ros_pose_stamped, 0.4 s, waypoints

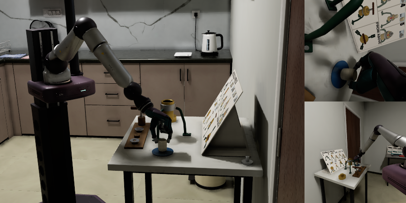R 743 135 55, 45 -31 -84, 56 83 -1, 18, tips 15 23 124, 16 69 126, 6 43 67, -10 40 59, -21 39 54. Base. Camera 1874 -752 630, -77 57 -28, 60 80 -3
pose: {position: {x: 0.7435, y: 0.1350, z: 0.0546}, orientation: {x: 0.281, y: 0.917, z: -0.086, w: 0.271}}
gripper: {position: 0.0179}
thumb: {thumb_x: 0.0151, thumb_y: 0.0231, thumb_z: 0.1240}
index: {index_x: 0.0155, index_y: 0.0688, index_z: 0.1256}
middle: {middle_x: 0.0064, middle_y: 0.0433, middle_z: 0.0670}
ring: {ring_x: -0.0096, ring_y: 0.0397, ring_z: 0.0594}
little: {little_x: -0.0211, little_y: 0.0391, little_z: 0.0540}
base: {forward: 0.0000, left: 0.0000, turn_left: 0.000}

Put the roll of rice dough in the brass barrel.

pose: {position: {x: 0.7318, y: 0.1467, z: 0.1448}, orientation: {x: 0.254, y: 0.925, z: -0.074, w: 0.273}}
gripper: {position: 0.0039}
thumb: {thumb_x: 0.0150, thumb_y: 0.0251, thumb_z: 0.1240}
index: {index_x: 0.0155, index_y: 0.0663, index_z: 0.1255}
middle: {middle_x: 0.0064, middle_y: 0.0442, middle_z: 0.0672}
ring: {ring_x: -0.0105, ring_y: 0.0415, ring_z: 0.0605}
little: {little_x: -0.0213, little_y: 0.0400, little_z: 0.0540}
